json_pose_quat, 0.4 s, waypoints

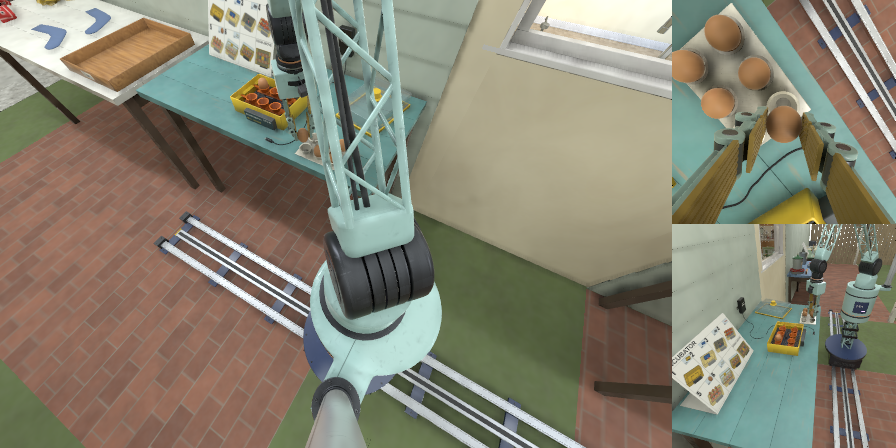R 496 -438 98, 0 0 -100, 70 72 0, 42. Base. Camera 13 152 736, 24 -43 -87, -87 -50 0
{"arm": {"position": [0.496, -0.438, 0.098], "rotation": [0.002, 0.375, 0.927, -0.001], "gripper": 0.042}, "base": [0.000, 0.000, 0.000]}

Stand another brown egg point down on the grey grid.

{"arm": {"position": [0.577, -0.463, 0.132], "rotation": [-0.002, 0.375, 0.927, 0.000], "gripper": 0.038}}
